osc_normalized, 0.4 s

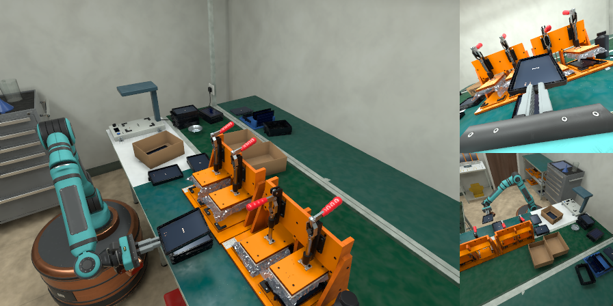R 273 -726 160, 100 -8 0, -8 -99 -11, 10. Base. Camera 168 -1445 967, 42 73 -54, 86 -51 -1

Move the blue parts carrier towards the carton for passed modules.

[0.095, -0.318, -0.391, -0.087, 0.242, 0.064, 1.00, 0.000, 0.000, 0.000]
